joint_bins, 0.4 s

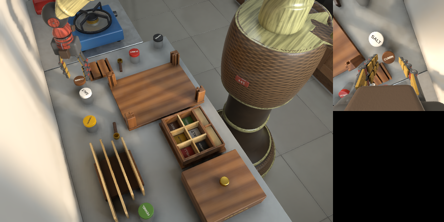R joints 41 61 18 47 0 53 -83, 628 -516 91, 1 0 -100, 68 -74 1, 68. Torso joints 343. Base. Camera 935 281 917, -42 -40 -82, -69 72 0

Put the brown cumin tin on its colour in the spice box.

128 137 127 122 128 126 128 73 128 128 128 128
